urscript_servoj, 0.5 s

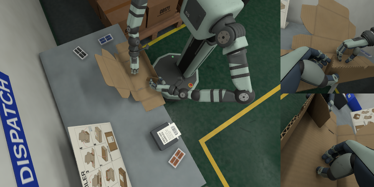R joints 115 -9 15 95 -19 5 -49, 480 31 15, 0 0 -100, 44 90 0, 19, tips 13 23 104, 17 55 105, 4 54 105, -10 55 102. L joints 17 73 120 114 -5 -14 -52, 405 158 50, -3 -94 -34, -100 4 -1, 34, tips 14 -21 104, 17 -66 106, 3 -69 105, -11 -71 102. Torso joints 720. Base. Camera 691 459 977, -16 -26 -95, -89 45 3
servoj([2.0004, -0.1609, 0.2544, 1.6625, -0.3283, 0.0849, -0.8590]) # right
rq_move(194) # right
set_thumb([0.013, 0.023, 0.104]) # right
set_index([0.017, 0.055, 0.105]) # right
set_middle([0.004, 0.054, 0.105]) # right
set_ring([-0.010, 0.055, 0.102]) # right
servoj([0.2917, 1.2672, 2.0986, 1.9828, -0.0916, -0.2451, -0.9039]) # left
rq_move(148) # left
set_thumb([0.014, -0.021, 0.104]) # left
set_index([0.017, -0.066, 0.106]) # left
set_middle([0.003, -0.069, 0.105]) # left
set_ring([-0.011, -0.071, 0.102]) # left
set_torso([0.720])
set_base([0.000, 0.000, 0.0000])

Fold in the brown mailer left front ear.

servoj([1.9702, -0.1579, 0.2430, 1.6482, -0.3284, 0.0869, -0.8713]) # right
rq_move(187) # right
set_thumb([0.009, 0.021, 0.106]) # right
set_index([0.018, 0.055, 0.105]) # right
set_middle([0.003, 0.054, 0.105]) # right
servoj([0.3142, 1.2251, 2.0865, 1.9878, -0.0724, -0.1993, -0.9178]) # left
rq_move(215) # left
set_thumb([0.014, -0.030, 0.102]) # left
set_index([0.017, -0.058, 0.105]) # left
set_middle([0.003, -0.062, 0.105]) # left
set_ring([-0.011, -0.067, 0.102]) # left
set_torso([0.719])
set_base([0.000, 0.000, -0.0002])
